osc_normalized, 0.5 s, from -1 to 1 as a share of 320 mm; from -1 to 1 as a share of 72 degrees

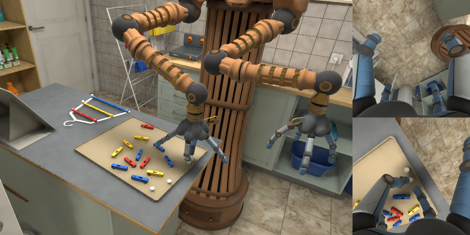R 641 -31 53, 0 0 -100, 100 -1 0, 20, tips 0 -20 179, 146 0 157, 0 20 178, -146 0 158. L 580 377 150, 0 0 -100, 0 -100 0, 195, tips 0 110 179, 110 0 179, 0 -110 179, -110 0 179. Base. Camera 1440 141 704, -83 -25 -50, -32 94 6

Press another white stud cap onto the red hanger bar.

[-0.001, -0.006, -0.036, 0.000, 0.000, 0.000, 0.79, 0.000, 0.000, 0.000, 0.000, 0.000, 0.000, 0.000, 0.000, 0.000, 0.000, 0.000, 0.000, 0.000, 0.000, 0.000, 0.000, 0.000, 0.000, -1.00, 0.000, 0.000, 0.000, 0.000, 0.000, 0.000, 0.000, 0.000, 0.000, 0.000, 0.000, 0.000, 0.000, 0.000, 0.000]
